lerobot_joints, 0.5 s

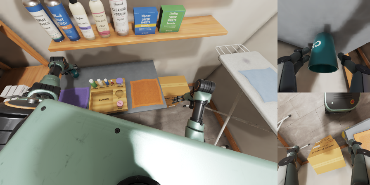R joints 6 0 109 0 -115 -90, 432 -237 92, 0 0 -100, 0 100 0, 126, tips 0 -75 146, 12 74 147, -12 74 147. L joints 23 48 44 31 -52 -64, 496 756 66, 29 40 -87, -81 59 0, 74, tips 0 46 146, 12 -45 146, -12 -45 147. Torso joints 706. Base. Camera 114 19 728, 44 12 -89, 26 -97 0
{"right_j1.pos": 5.8, "right_j2.pos": 0.0, "right_j3.pos": 109.3, "right_j4.pos": 0.0, "right_j5.pos": -115.2, "right_j6.pos": -90.0, "right_grip.pos": 100, "right_thumb_x.pos": 0.0, "right_thumb_y.pos": -74.9, "right_thumb_z.pos": 145.6, "right_index_x.pos": 11.5, "right_index_y.pos": 73.7, "right_index_z.pos": 146.7, "right_middle_x.pos": -11.5, "right_middle_y.pos": 73.7, "right_middle_z.pos": 146.7, "left_j1.pos": 22.5, "left_j2.pos": 48.0, "left_j3.pos": 43.8, "left_j4.pos": 31.2, "left_j5.pos": -51.8, "left_j6.pos": -63.9, "left_grip.pos": 59, "left_thumb_x.pos": 0.0, "left_thumb_y.pos": 46.3, "left_thumb_z.pos": 145.6, "left_index_x.pos": 11.5, "left_index_y.pos": -45.0, "left_index_z.pos": 146.4, "left_middle_x.pos": -11.5, "left_middle_y.pos": -44.8, "left_middle_z.pos": 146.6, "t1.pos": 706.1, "forward.pos": 0.0, "left.pos": 0.0, "turn_left.pos": 0.0}

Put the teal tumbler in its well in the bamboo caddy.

{"right_j1.pos": 5.8, "right_j2.pos": 0.0, "right_j3.pos": 109.3, "right_j4.pos": 0.0, "right_j5.pos": -115.2, "right_j6.pos": -90.0, "right_grip.pos": 100, "right_thumb_x.pos": 0.0, "right_thumb_y.pos": -74.9, "right_thumb_z.pos": 145.6, "right_index_x.pos": 11.5, "right_index_y.pos": 73.6, "right_index_z.pos": 146.8, "right_middle_x.pos": -11.5, "right_middle_y.pos": 73.6, "right_middle_z.pos": 146.8, "left_j1.pos": 22.5, "left_j2.pos": 48.0, "left_j3.pos": 43.8, "left_j4.pos": 31.2, "left_j5.pos": -51.8, "left_j6.pos": -63.8, "left_grip.pos": 36, "left_thumb_x.pos": 0.0, "left_thumb_y.pos": 31.7, "left_thumb_z.pos": 144.3, "left_index_x.pos": 11.5, "left_index_y.pos": -32.7, "left_index_z.pos": 146.0, "left_middle_x.pos": -11.5, "left_middle_y.pos": -32.6, "left_middle_z.pos": 146.3, "t1.pos": 706.1, "forward.pos": 0.1, "left.pos": -0.1, "turn_left.pos": 0.0}
